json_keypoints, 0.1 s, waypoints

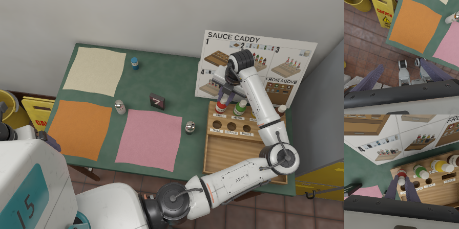R 349 -575 950, 0 0 -100, -81 -59 0, 24. L 355 113 1032, 0 0 -100, 0 -100 0, 128. Base. Camera 13 -212 1838, 36 -15 -92, -36 -93 1
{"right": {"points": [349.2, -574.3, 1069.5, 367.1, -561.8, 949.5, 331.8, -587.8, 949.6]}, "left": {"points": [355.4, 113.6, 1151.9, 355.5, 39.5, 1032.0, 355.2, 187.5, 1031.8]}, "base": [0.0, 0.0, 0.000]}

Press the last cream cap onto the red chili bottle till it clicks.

{"right": {"points": [349.2, -574.3, 1068.0, 364.7, -563.6, 948.0, 334.2, -586.0, 948.0]}, "left": {"points": [355.2, 114.6, 1151.8, 355.3, 40.4, 1031.9, 355.0, 188.4, 1031.8]}, "base": [-0.2, 0.0, 0.000]}
